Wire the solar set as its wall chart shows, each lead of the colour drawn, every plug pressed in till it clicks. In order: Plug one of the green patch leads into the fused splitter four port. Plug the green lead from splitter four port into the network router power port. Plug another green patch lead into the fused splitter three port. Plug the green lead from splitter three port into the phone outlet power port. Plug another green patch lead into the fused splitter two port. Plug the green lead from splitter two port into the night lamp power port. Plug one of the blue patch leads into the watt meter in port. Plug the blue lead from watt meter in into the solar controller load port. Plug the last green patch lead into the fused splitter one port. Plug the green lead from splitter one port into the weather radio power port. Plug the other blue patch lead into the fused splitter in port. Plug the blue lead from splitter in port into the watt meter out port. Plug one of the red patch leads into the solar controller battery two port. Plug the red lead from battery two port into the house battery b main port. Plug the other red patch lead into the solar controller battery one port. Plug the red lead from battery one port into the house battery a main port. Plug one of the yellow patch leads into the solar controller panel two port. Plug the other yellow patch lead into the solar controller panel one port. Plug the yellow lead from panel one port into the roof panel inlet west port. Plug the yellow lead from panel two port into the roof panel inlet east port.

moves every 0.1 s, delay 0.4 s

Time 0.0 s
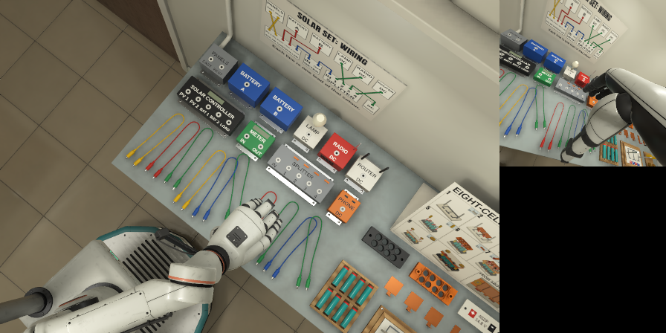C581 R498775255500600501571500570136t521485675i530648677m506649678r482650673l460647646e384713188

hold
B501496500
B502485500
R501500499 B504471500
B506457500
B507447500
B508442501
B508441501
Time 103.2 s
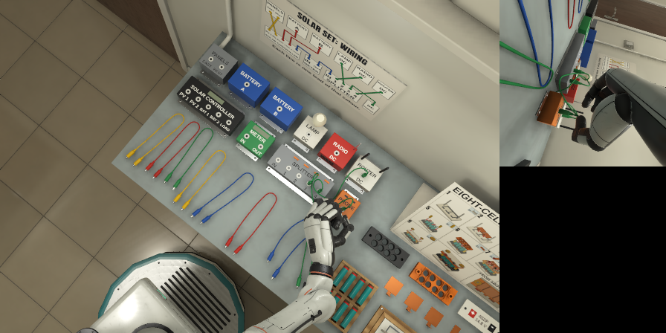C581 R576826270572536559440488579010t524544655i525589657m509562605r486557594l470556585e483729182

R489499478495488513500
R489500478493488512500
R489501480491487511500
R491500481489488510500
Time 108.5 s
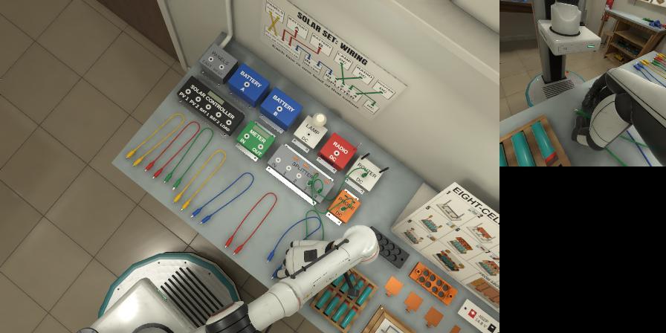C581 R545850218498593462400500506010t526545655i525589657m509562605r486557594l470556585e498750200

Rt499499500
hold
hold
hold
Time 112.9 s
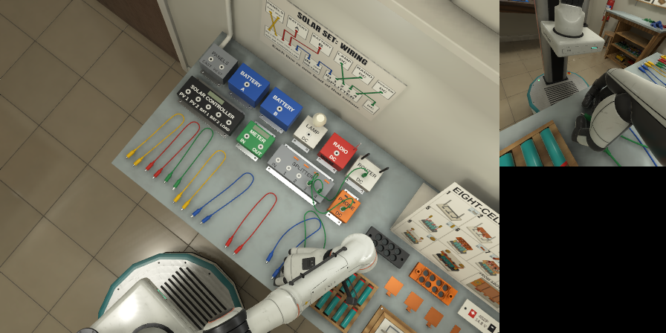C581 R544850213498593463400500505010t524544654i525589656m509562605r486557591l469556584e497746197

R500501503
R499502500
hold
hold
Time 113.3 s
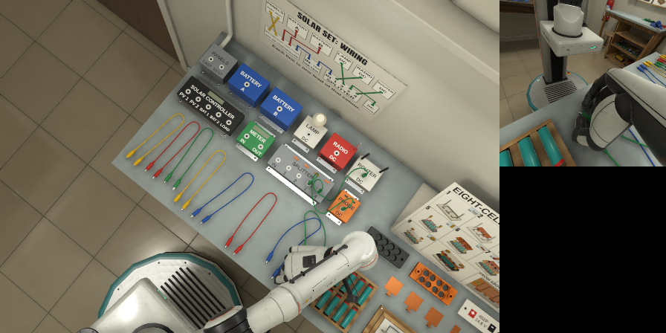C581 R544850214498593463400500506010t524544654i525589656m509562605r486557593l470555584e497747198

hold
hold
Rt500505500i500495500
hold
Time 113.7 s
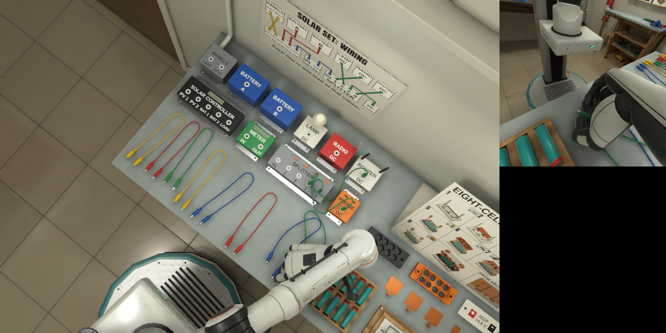C581 R544850215498593463400500505010t524544654i525589656m509562605r486557593l470555584e498748198

Ri500495500
Rt500502500i501495500
Rt500502500i501495500
Rt500503500i501495500
Rt500504500i500495500
Rt500499500i500499500
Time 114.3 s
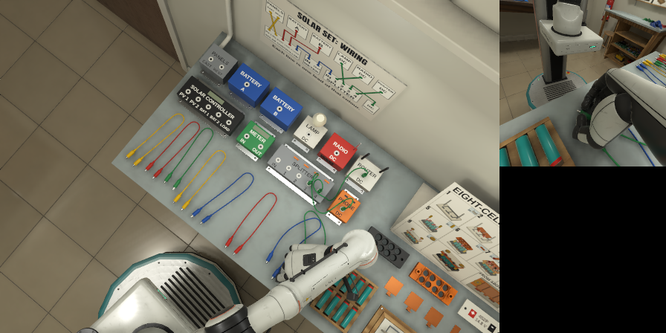C581 R544850215498593463400500505003t525549654i525584657m509562605r486557593l470555584e497748198

Rt500503498i500496497m500500498r500500499l500500499
Rt501507496i501493495m500499495r500500496l501500496
Rt502510495i502491495
Rt501509496m500500495r500500496l501501496
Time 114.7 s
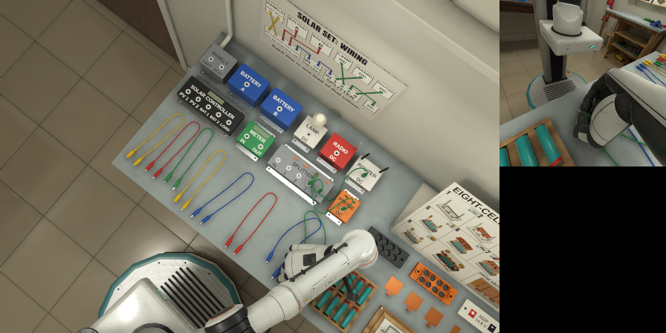C581 R544850215498593463400500506000t524551655i526579657m509562605r486557593l470555584e497748198

R499500497t501509497i501492497m500500495r499500496l501501496
R498499493t500505498i500496498m500500496r499500496
R496498488t501505499i500496499m500500496r500501496l500501497
R495498485t501504499i500497499m500500496r500501496l500501497
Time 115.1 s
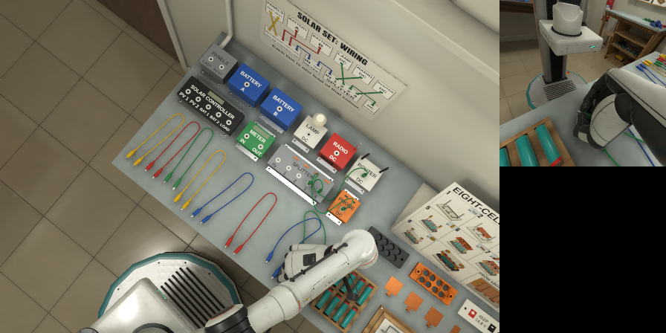C581 R544850215498593463400500506000t525552654i527578656m509561600r486557590l470555581e497748198

R495498485m500500496r500501496l500501497
R496498487t501504498i501497498m500501496l500501497
R497498490r499502498l500501498
Rm500502498r499502498l500501499
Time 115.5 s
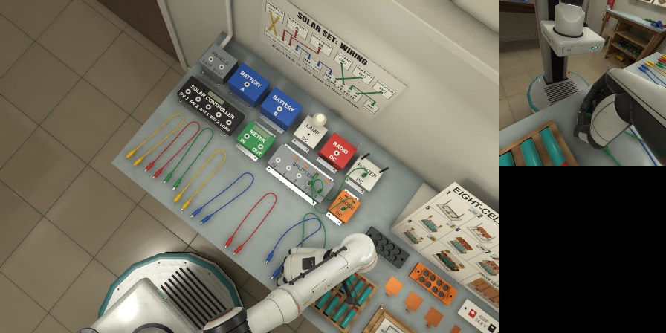C581 R543850212498593463400500505000t524552654i526577656m509562594r486557584l470557576e497747197

hold
Rr500502499l500501499
hold
hold
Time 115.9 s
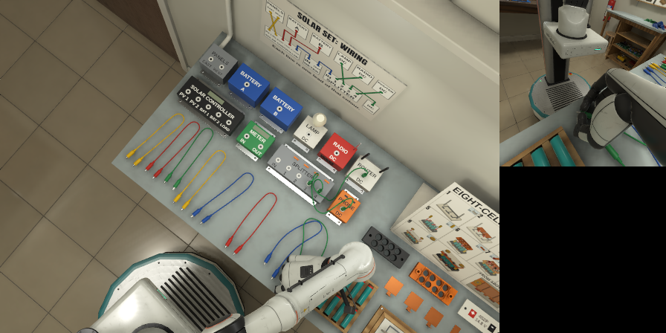C581 R542850207498593463400500506000t524552654i527578656m509563590r486559581l469558573e495744194

Rt500502499i500498499
Rt499500500i500499500r500499500
Rt500499500i500501500
Rt500498500i500502500
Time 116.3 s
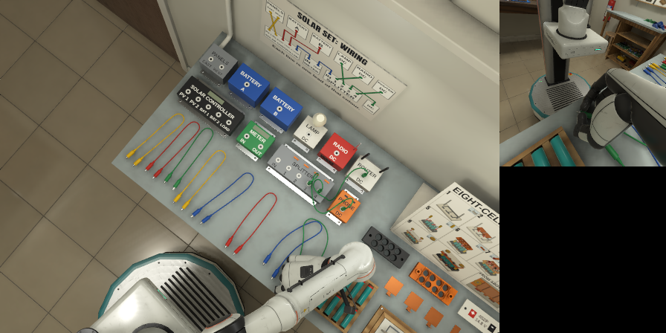C581 R542850207498593463400500506000t524552654i527578656m509564589r486561580l469560572e495743194

Rt501497500i500503500
Rt500494500i499507500m500499505r500499502l500499502
Rt500494500i498509500m500499508r500499505l501497507
Rt500497500i499507500m500499508r500499505l501498505
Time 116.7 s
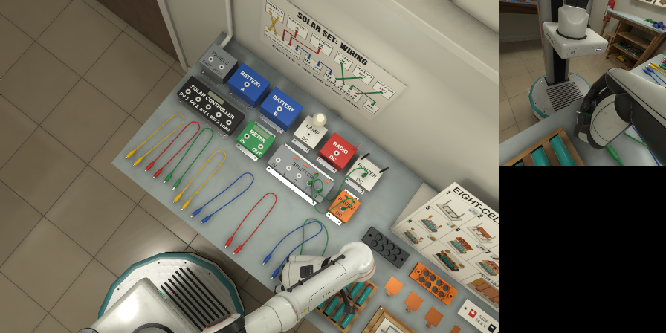C581 R542850207498593463400500506000t524551654i526578656m509564589r486560580l469560572e495744194

Rm499500509r500498509l501498508
Ri500501500m499499508
Rm500500503r500499506l501499505
R500499501m500500503
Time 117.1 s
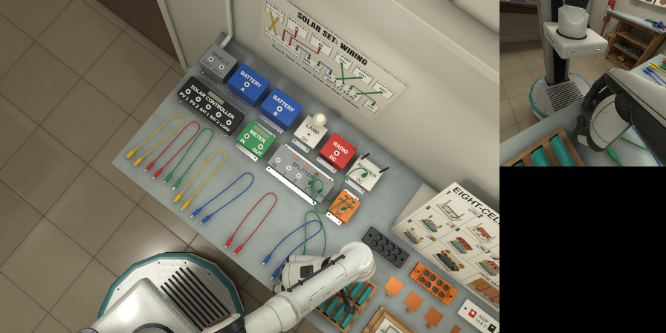C581 R542850207498593463400500506009t524545654i525587656m509563596r486559584l469557577e495744194

R500499503r500500502
R501499505l500500501
R501500507
R501500508
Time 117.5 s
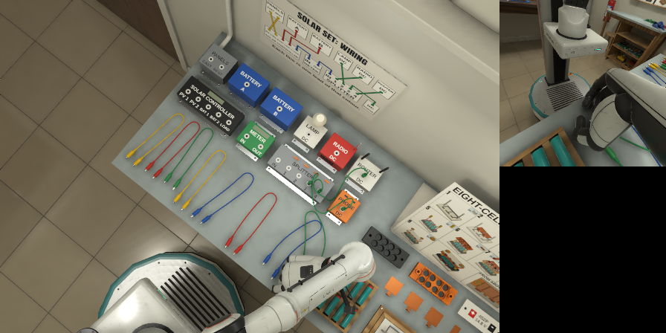C581 R542850207498593463400500506009t524545654i525589656m509562603r486557592l470555583e495744194

R501501506
R501502502
hold
R499500499
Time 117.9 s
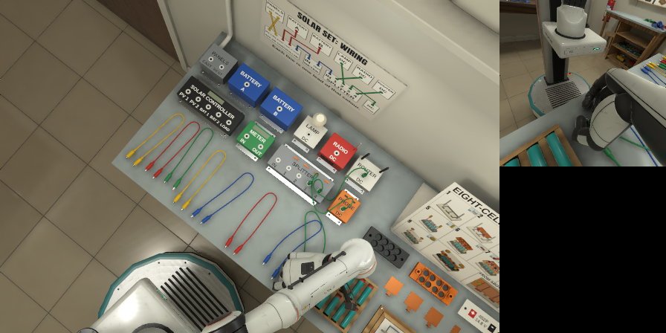C581 R543850210498593463400500506009t524545654i525589656m509562605r486557593l469555585e496745195

hold
hold
R503497501
R505496503500501500500
R505497506500504500500
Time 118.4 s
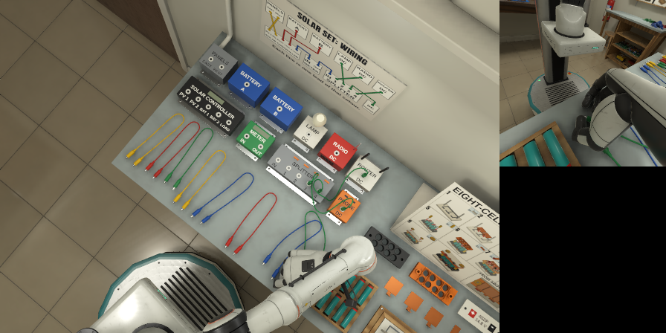C581 R543850211498593463400500506009t524545654i525589656m509562605r486557593l469555585e497746196

R504499509500508500500
R504499510500510500500
R504500511500510500500
R503500510500510500500
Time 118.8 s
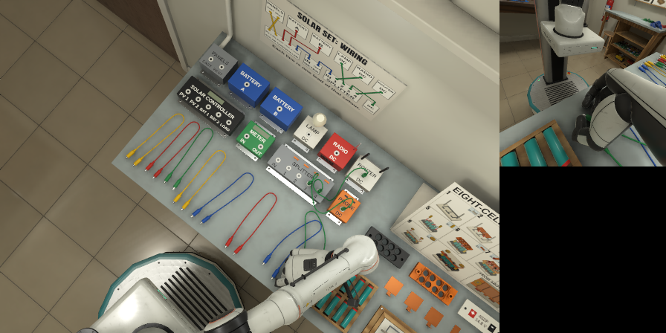C581 R545849212498593463400500507009t524545654i525589656m509562605r486557593l469555585e497747197

R503500510500509500500
R501502506500506499500
R500504501
R499502499501500500500
